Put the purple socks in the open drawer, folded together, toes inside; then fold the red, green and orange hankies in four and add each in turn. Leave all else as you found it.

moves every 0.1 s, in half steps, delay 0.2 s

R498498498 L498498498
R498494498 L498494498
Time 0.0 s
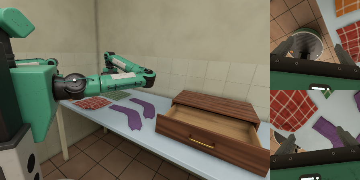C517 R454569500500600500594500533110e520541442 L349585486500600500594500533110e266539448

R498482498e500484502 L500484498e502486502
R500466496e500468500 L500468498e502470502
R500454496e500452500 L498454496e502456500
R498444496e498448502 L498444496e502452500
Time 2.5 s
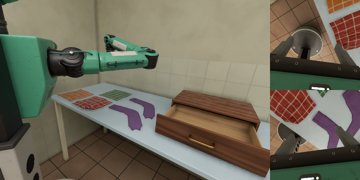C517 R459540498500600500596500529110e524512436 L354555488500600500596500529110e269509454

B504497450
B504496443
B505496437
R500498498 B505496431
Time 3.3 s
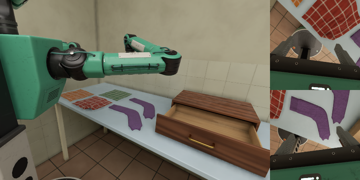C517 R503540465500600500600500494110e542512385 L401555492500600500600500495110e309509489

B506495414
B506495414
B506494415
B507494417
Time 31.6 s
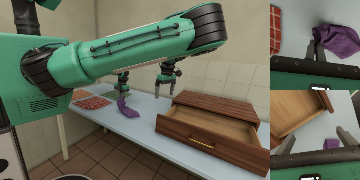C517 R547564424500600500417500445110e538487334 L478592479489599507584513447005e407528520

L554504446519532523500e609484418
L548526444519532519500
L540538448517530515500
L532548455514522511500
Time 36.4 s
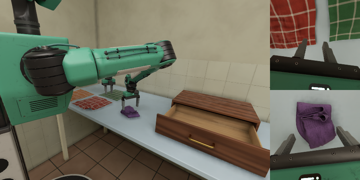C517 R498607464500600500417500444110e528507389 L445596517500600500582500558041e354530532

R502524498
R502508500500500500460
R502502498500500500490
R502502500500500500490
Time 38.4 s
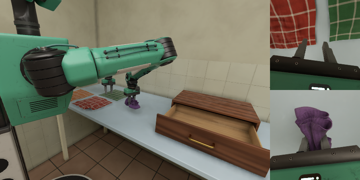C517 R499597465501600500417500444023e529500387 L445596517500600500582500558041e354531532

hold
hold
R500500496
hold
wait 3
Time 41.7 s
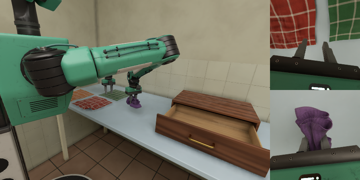C517 R504592462500600500411500455023e531496382 L445596517500600500582500558041e354530532

R590430448500558500500
R602442442500556500500
R609460438500552500500
R613478436500548500500e515496431
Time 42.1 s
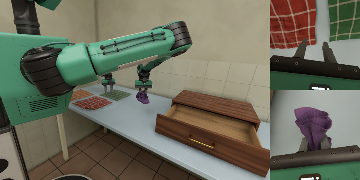C517 R523578451500600501400500494023e535488365 L445596517500600500582500558041e354530532

R613492436498546500500e512504440
R615496437500544500500e512512446
R615500437500542500500e510514450
R615502437500540500500
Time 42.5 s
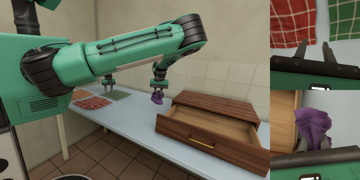C517 R547575438499600501404499527023e538489350 L445596517500600500582500558041e354530532

R609508438500538500500e514540461
R586536451500532500500e515554477
R561566464500524498500e512552496
R529584485498512498500e507546516
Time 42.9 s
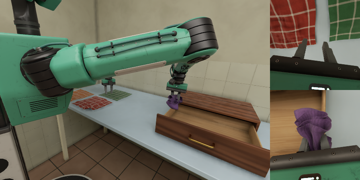C517 R570581425499600501416498554023e540495341 L445595516500600500582500558041e354530532

R504588498e505542524
R492582506
R490570504
R490558504
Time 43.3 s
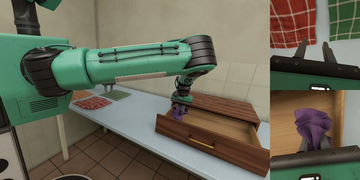C517 R572597424499600500418500557023e542504344 L445596517500600500582500558041e354530532

R492544502502500500534
R496524500
R502506496500500500540
R508496492500500500536
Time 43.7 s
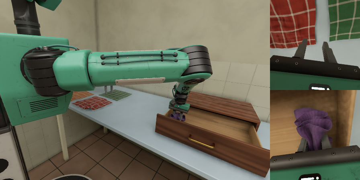C517 R571607425499600500418499557048e542509346 L445596516500600500582500558041e354530532

R512496490500500500533
R514494489
R512492488
R508478490
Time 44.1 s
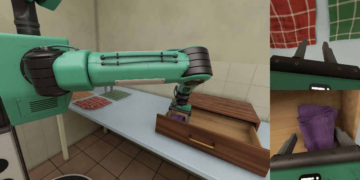C517 R574606423499600500417499556100e542510345 L445596516500600500582500558041e354530532

R502460494
R500432498500498498500
R498410500500492498481e494454490
R498396500500474500500
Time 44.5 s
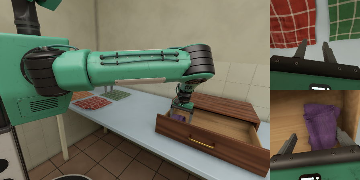C517 R575599422500600500417500556100e542506343 L445596516500600500582500558041e354530532

R496392500500456500470
R496400500500450500500
R496414500500452500494
R496438500500462500500
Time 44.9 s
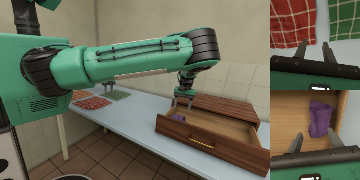C517 R575575422500600501404500529060e541497339 L445596516500600500582500558041e354530532

R496458500500474500500
R496478500500488500500
hold
hold
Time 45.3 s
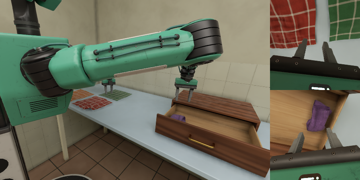C517 R574568423500600501401500513060e540494337 L445596516500600500582500558041e354530532

R498500498500500500500
hold
R496498500
R482498509500496500500
R461500520500492500495
R432504537500488500500e497488530
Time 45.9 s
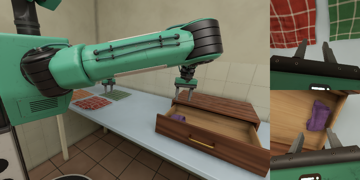C517 R573568423500600501401500512060e540494338 L445596516500600500582500558041e354530532

R410504552500484500495
R393504564500480500500
R385506567500478500496
R383508567500476500500
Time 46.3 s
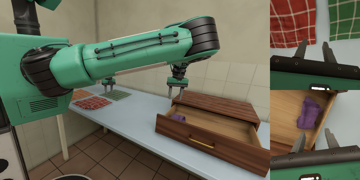C517 R559569432500600500400500503051e539491345 L445596516500600500582500558041e354530532

R383510567500476500500e487494578
R383516567500478500500e483496583
R385522567500478500496e480504587
R387532566500478502500e478514591
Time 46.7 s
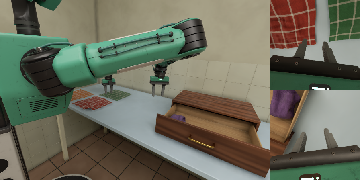C517 R535571447500600500401500486047e537490360 L445596516500600500582500558041e354530532

R389536566500478502500
R391544564502478500500
R393546564502480500500
R393548562500480500500
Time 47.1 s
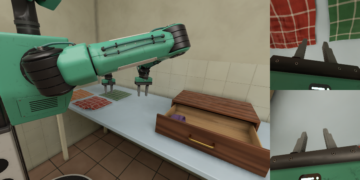C517 R512578462500600499405499470043e531493379 L445596517500600500582500558041e354530532

R393548562500480500497e450534594
R398544558502480500500e446532588
R406540552502480500500e447532578
R428530541502486500500
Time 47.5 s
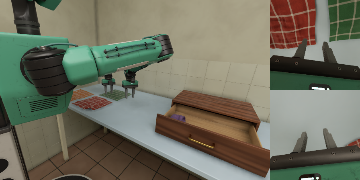C517 R490589475500600499410500457040e521499398 L445596517500600500582500558041e354530532

R453520526502490500500
R478510511
hold
hold
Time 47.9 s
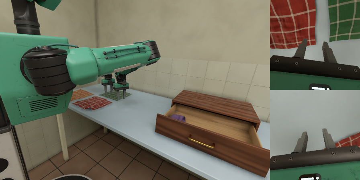C517 R476595484499600501414499449040e515504406 L445596517501600500582499557041e354530531

hold
B500500501
B498498509
B494496525
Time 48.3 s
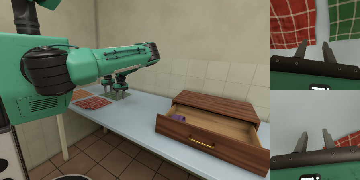C517 R476595484498600501414499449040e515504406 L445596517501600500582499557041e353530531

B489492543
B486490557
B484488565
B484488566
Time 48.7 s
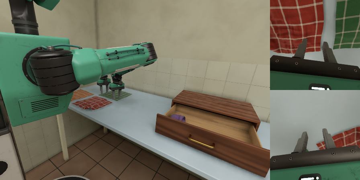C517 R459595489498600501422499438040e510504416 L424596517501600500574499568041e335530522

B485489562
B488491553
B491493538
B495497520
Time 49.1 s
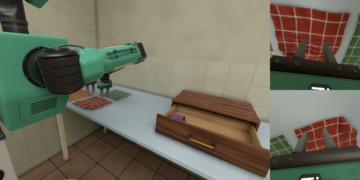C517 R439595492498600501432499426040e500504429 L400596515502600500562499578041e309530503

hold
hold
hold
hold
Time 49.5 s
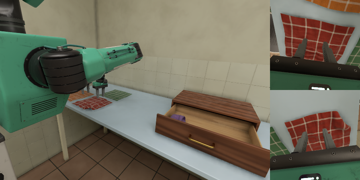C517 R435595493498600500435499424040e497504432 L395596514501600500559499580041e304530499

hold
hold
hold
R498514494500504500500 L500514504500498500500
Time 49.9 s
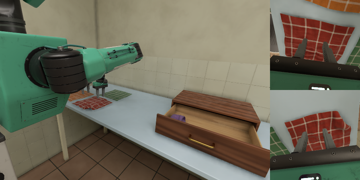C517 R435595493498600500435499424040e497504432 L395596514501600500559499580041e304530499

R496534490500508498500 L500532510500496500500
R497558486500512494500 L499556516498492504500
R493570484500512494500 L501568522498492504500
R493568484502508494500 L499566520498490504500
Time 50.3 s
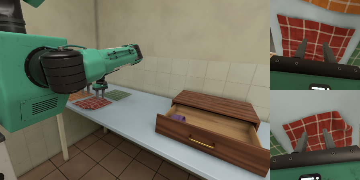C517 R434601492498600499430498429040e496508433 L395602515502600501559498581041e304533498

R495556486 L500552512
R496542490506496494500 L500538504
R498534492506494494491 L502530502494492504490e524508507
R500520494 L502516502e522504507
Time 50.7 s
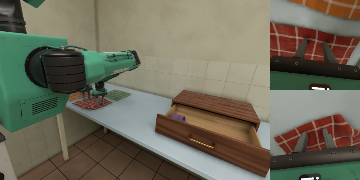C517 R433614490497600498425496434040e494515434 L395615518502600503558496581041e305538498

R502514496504492494487 L504516504494492504490
R500514496504492494500 L504516506
R500514496504492494491 L504516506494492504491
R502514498 L504516506
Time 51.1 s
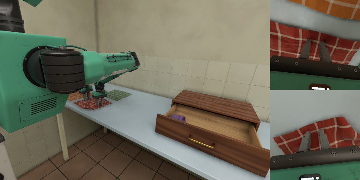C517 R434615490497600498425497434023e494517434 L395615518502600503558497581023e306538498

R502512496504492494486 L504514506494492504486
R502512498 L504514506
R500512496 L504514506
R502512496
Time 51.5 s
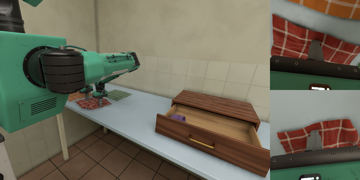C517 R434615491497600498425497434000e494517434 L395615519502600503558497581000e307538498

R502508496 L502510504
R502500496 L502502504
R502488496 L502490504
R500478494 L500478502
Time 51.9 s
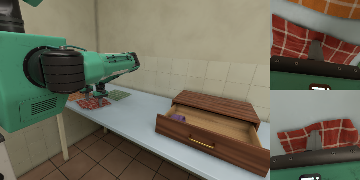C517 R434615491497600497425496434000e494517434 L396615519502600503559497581000e307538498

R498470494 L500470498
R498478492 L500476496
hold
hold
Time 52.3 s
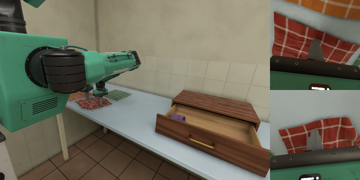C517 R434610491498600497425496434000e495514434 L396611519502600503558496581000e306537498

hold
R498500494510488492540 L500500504490488508540
R498502492512484490540 L500500504488484510540
R494504490512484490540 L502502504488484510540
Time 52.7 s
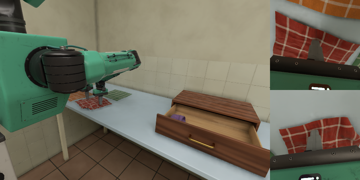C517 R435611491498600498425497434017e495514434 L395611519502600502558497582010e306537498

R494506492510486490520 L502502504490486510527
R494508492 L502504504
R496512492 L502508504
R496524492 L502520502
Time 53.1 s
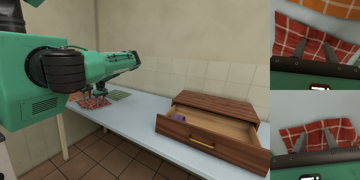C517 R435612491498600498426497433048e495515434 L395613519502600502557497582048e306537498

R496532494512486488492 L500528502488486510491
R496524494 L500522502
R496518494510486488484 L502520506488486510489
R496518494
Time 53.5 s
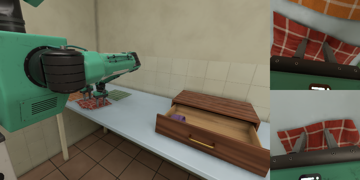C517 R435615492498600499425498434040e494517434 L396615519502600502557497582039e307538498

R496518494508486490491 L504520510490486510491
R498518496
R496518494508484490490 L502520508490486508491
R498518496 L502520508
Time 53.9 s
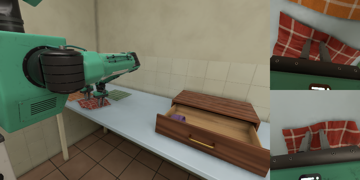C517 R436615492498600499425498434013e494517434 L396615520502600501557498582014e308539498

R496518494508484490494 L504518510490486508493
R498518496510484490494 L504518510490486508493
R496516494510486490495 L502518508490486508495
L502518508
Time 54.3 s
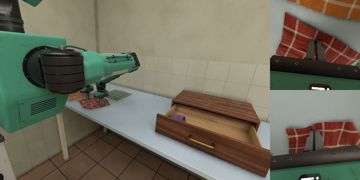C517 R436615492498600499425497434002e494517434 L396615520502600502557497582000e308539499

R498514494 L502514508
R496502494 L502504508
R496490494510484488500 L500492506
R496478494e490462504 L500480506e524488511
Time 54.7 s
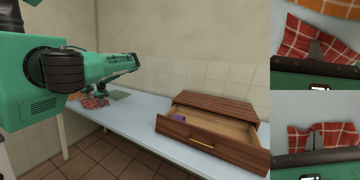C517 R436615492498600498425497434002e494517434 L397615521502600502557497582000e309539499

R494470490 L500470502
R494478488 L500474500
R496490490
hold
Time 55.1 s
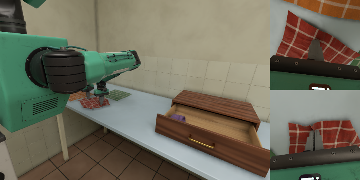C517 R436610492498600498425497434002e495513434 L397611521503600502557497582000e307536499

hold
hold
R494500492
hold
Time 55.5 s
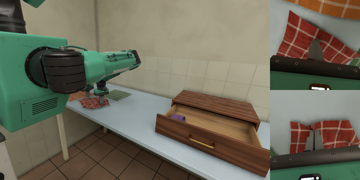C517 R436610493498600497425497434002e495513434 L397611521503600502557497582000e307536499

L500498504488486512540
L500500504485484513540
L500500504483480515540
L500502504483480515522
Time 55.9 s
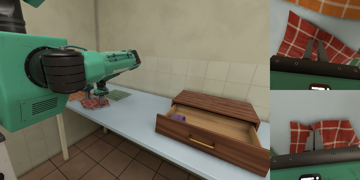C517 R436611492498600497425496434002e495514434 L397611521502600502557498582045e308536499

L500504504
L498506504
L498510502
L498522502
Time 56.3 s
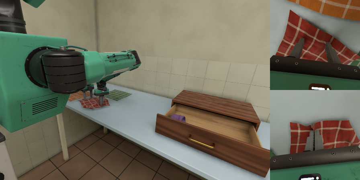C517 R436611492498600496425495434002e495514434 L397612521501600500556499583056e308537499

L498536502487482514492
L498536502487484516500
L500524502489486518488
hold
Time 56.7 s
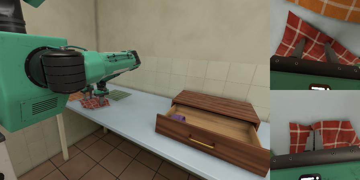C517 R435610491501600503428502430002e495512433 L397615522501600498552501585039e309539499

L498524498492494510492
hold
L496524496494498506492
L496524498
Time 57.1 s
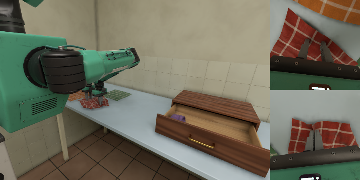C517 R435610492503600503430504429002e493511434 L397615523497600497550504587030e312539500

L496524496494500504492
hold
L496524496496500504487
hold
